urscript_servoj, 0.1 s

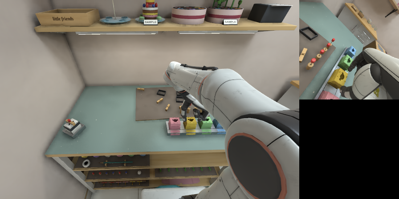R joints -5 -4 116 -64 97 73, 452 -91 103, -14 4 -99, -1 -100 -4, 36, tips 22 27 177, 22 106 178, 9 62 103, -14 57 90, -31 56 79. Torso joints 326. Base. Camera 25 154 621, 75 -3 -66, -3 -100 0
servoj([-0.0804, -0.0639, 2.0330, -1.1161, 1.6871, 1.2763])
rq_move(187)
set_thumb([0.022, 0.027, 0.177])
set_index([0.022, 0.106, 0.178])
set_middle([0.009, 0.062, 0.103])
set_ring([-0.014, 0.057, 0.090])
set_little([-0.031, 0.056, 0.079])
set_torso([0.326])
set_base([0.000, 0.000, 0.0000])

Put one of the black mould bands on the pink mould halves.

servoj([-0.0771, -0.0393, 1.9454, -1.1430, 1.7617, 1.2111])
rq_move(167)
set_thumb([0.022, 0.019, 0.177])
set_index([0.022, 0.113, 0.178])
set_middle([0.009, 0.062, 0.106])
set_ring([-0.015, 0.057, 0.093])
set_little([-0.030, 0.055, 0.083])
set_base([0.000, 0.000, 0.0002])
